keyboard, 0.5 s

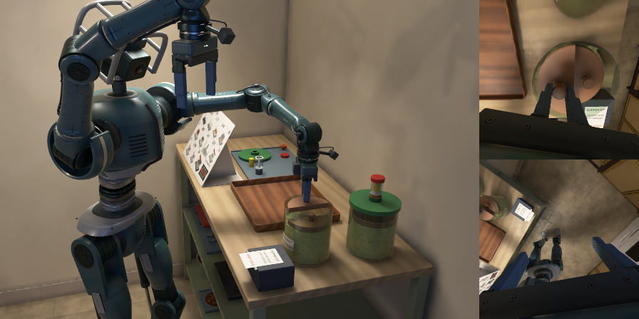R -90 248 969, 0 100 0, -43 0 -90, 110. L 213 661 1324, 0 100 0, 1 0 -100, 23. Base. Camera 1721, 0 38 93, 100 0 0

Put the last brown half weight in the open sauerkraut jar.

L> f36 x9
